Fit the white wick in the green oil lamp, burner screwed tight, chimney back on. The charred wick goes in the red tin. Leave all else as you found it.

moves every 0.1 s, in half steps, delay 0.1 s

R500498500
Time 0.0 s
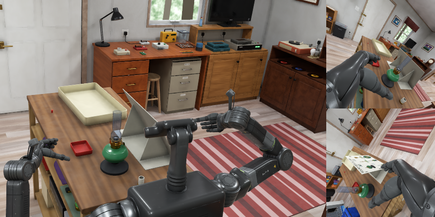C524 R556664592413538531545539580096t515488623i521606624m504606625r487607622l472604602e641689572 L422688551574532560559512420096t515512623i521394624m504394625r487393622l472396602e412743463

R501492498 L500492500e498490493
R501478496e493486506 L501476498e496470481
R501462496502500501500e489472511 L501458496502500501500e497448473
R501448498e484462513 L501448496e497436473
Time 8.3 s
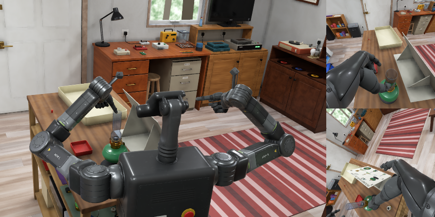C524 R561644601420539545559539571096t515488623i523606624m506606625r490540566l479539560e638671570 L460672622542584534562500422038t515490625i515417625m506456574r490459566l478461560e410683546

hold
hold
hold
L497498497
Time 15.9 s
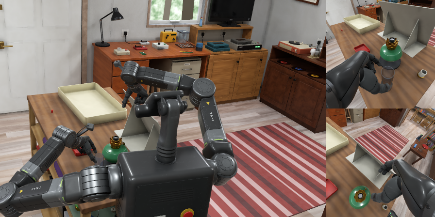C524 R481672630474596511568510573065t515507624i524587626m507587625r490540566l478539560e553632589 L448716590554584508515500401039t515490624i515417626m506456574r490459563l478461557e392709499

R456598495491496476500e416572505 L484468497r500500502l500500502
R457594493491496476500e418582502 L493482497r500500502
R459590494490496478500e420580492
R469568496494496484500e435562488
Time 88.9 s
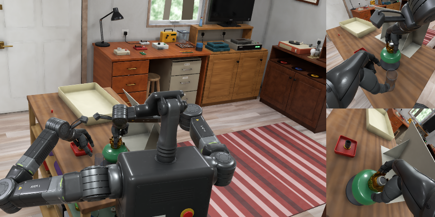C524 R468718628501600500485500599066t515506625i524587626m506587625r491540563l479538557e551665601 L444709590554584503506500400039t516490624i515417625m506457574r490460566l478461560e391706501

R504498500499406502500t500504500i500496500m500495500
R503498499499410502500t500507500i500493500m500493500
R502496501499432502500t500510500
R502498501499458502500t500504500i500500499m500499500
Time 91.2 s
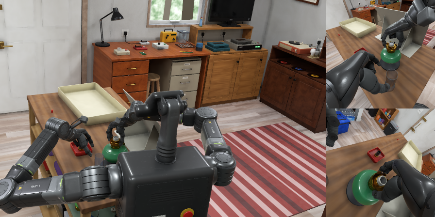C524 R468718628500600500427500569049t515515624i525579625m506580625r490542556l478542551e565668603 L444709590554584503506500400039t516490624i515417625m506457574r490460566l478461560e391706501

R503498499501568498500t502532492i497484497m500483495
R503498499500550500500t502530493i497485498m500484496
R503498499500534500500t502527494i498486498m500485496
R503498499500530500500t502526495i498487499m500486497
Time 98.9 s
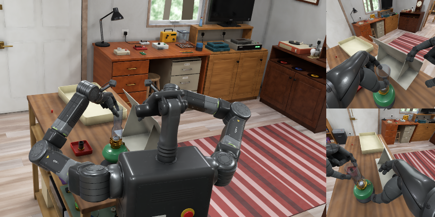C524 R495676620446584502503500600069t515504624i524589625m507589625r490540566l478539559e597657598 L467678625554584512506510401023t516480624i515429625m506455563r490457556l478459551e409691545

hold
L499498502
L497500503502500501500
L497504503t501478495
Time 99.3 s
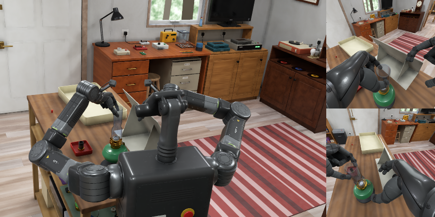C524 R495676620446584502503500600069t515504624i524589625m507589625r490540566l478539559e597657598 L467678625554584512506510401023t516480624i515429625m506455563r490457556l478459551e410691545

L497508501
L500510500
L501510498
L501506494
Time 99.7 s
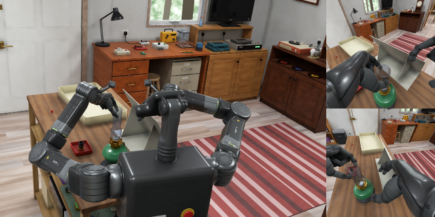C524 R495676620446584502503500600069t515504624i524589625m507589625r490540566l478539559e597657598 L466680626553584512505511401023t516480624i515429625m506455563r490457556l478459551e409693544

L502502490
L501500487
L502502492
L500504496
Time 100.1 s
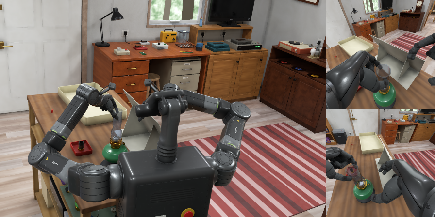C524 R495676620446584502503500600069t515504624i524589625m507589625r490540566l478539559e597657598 L467681625553584512506511401023t516480624i515429625m506455563r490457556l478459551e409694543

L499504502
L499502506
L500500504
L500502500t500478495
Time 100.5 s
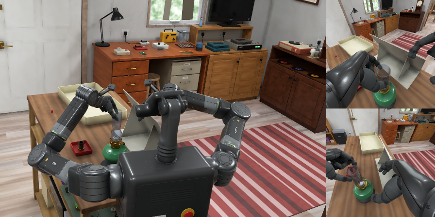C524 R495676620446584502503500600069t515504624i524589625m507589625r490540566l478539559e597657598 L466682625553584512506511401023t516480624i515429625m506455563r490457556l478459551e409695543

L501502494
L503500488
L503496488
L502498492
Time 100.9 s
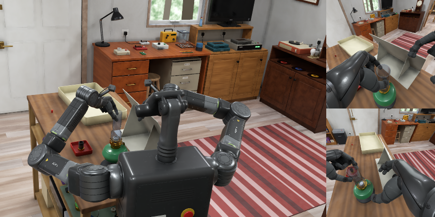C524 R495676620446584502503500600069t515504624i524589625m507589625r490540566l478539559e597657598 L467683625553584512505511401023t515480624i515429625m506455563r490457556l478459551e409695543

L500500496
L500504500
L499504502496500498500
L499502506492500498500
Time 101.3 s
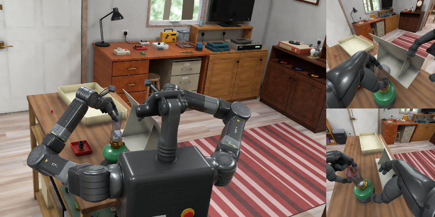C524 R495676620446584502503500600069t515504624i524589625m507589625r490540566l478539559e597657598 L467684624553584512506511401023t515480624i515429625m506455563r490457556l478459551e408696542

L498500508492500498500
L498498508
L498498508496500498500
L498498508494500499500
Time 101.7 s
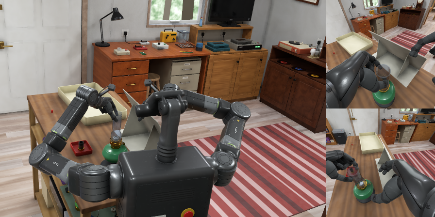C524 R495676620446584502503500600069t515504624i524589625m507589625r490540566l478539559e597657598 L466685626554584508506506400023t514480624i515429625m506455563r490457556l478459551e410695544

L498500508492498498500t503478495
L499502506
L498502504
L499500502
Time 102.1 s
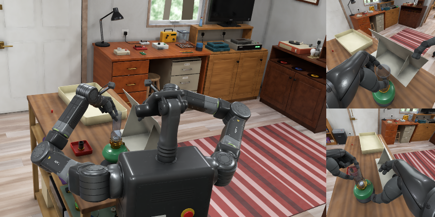C524 R495676620446584502503500600069t515504624i524589625m507589625r490540566l478539559e597657598 L466685628555583505506502400023t515480624i515429625m506455563r490457556l478459551e411693546

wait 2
Lt501483496i502517496
L501496498t500493499i501507499
Lt500501500i500499500
Li500499500
Lt500502500i500499500
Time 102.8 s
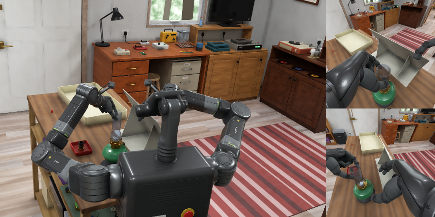C524 R495676620446584502503500600069t515504624i524589625m507589625r490540566l478539559e597657598 L466685628555583505506502400025t516481625i515427625m506455563r490457556l478459551e411693546

Lt500502500i500498500
Lt500505500i500495500m500500501r500500501l500500501
L499496497t499509500i500490500m500501505r500500503
L493488497t499507500m500500506r500501504l501502505
L486478496m500500506r500502507l500501503
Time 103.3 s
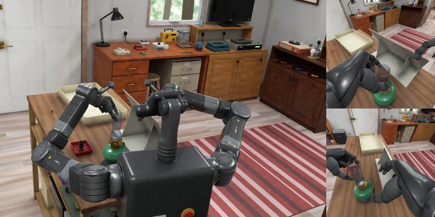C524 R495676620446584502503500600069t515504624i524589625m507589625r490540566l478539559e597657598 L466685628555583505506502400035t515488625i515420625m506455566r490458558l478459552e411693546

L478464494m500500506r500501504l501503504
L472456494m500501505r500499503l501502503
L465444486r500500502
L461436475r500500502
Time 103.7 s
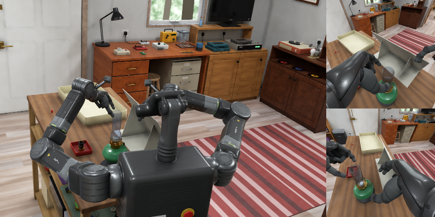C524 R495676620446584502503500600069t515504624i524589625m507589625r490540566l478539559e597657598 L461678628555583505506502400039t515490625i515417625m506456573r490458563l479462557e410689546

L458432452t500499500l500499501
L461438436r500500502
L470452442l500499501e472476474
L480466458r500501501e479478479
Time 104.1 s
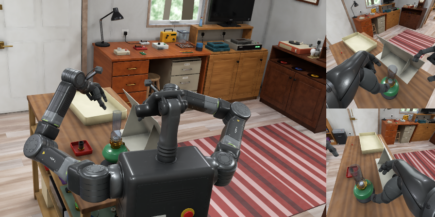C524 R495676620446584502503500600069t515504624i524589625m507589625r490540566l478539559e597657598 L453665618555583506507502400039t515490625i515417625m506456574r490459565l479461558e406683543

L490482478l500500501e491490491
Le500500500
hold
hold
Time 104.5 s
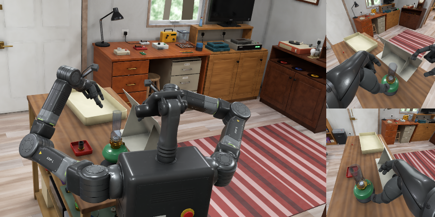C524 R495676620446584502503500600069t515504624i524589625m507589625r490540566l478539559e596658598 L450662614555583505506502400038t515490625i515417625m506456574r490460566l479461559e403681540

hold
hold
hold
hold
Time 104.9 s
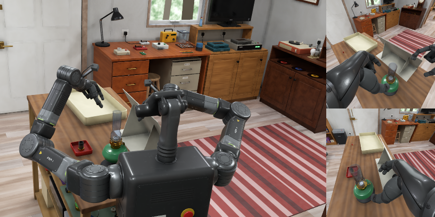C524 R495676620446584502503500600069t515504624i524589625m507589625r490540566l478539559e597657598 L450662614555583505506502400038t515490625i515417625m506456574r490460566l479461560e403681540

hold
hold
hold
hold
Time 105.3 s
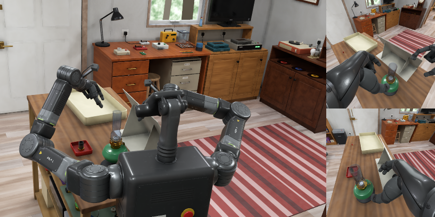C524 R495676620446584502503500600069t515504624i524589625m507589625r490540566l478539559e597657598 L450662614555583505506502400038t515490625i515417625m506456574r490460566l479461560e403681540

done
